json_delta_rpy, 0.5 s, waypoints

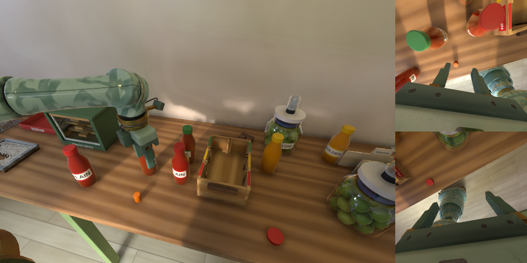R 424 -233 278, 0 0 -100, 0 -100 0, 110. L 399 340 167, 1 0 -100, -30 -96 0, 49. Base. Head 29 37. Camera 167 42 525, 70 38 -60, 48 -88 0

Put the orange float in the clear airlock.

{"right": {"position": {"x": 0.4, "y": -0.3, "z": -0.3}, "rotation": {"roll": -0.1, "pitch": 0.0, "yaw": 0.0}}, "left": {"position": {"x": -42.3, "y": 25.1, "z": -94.3}, "rotation": {"roll": 0.2, "pitch": 0.4, "yaw": 0.0}}, "base": {"forward": 0.2, "left": -0.1, "turn_left": 0.0}}
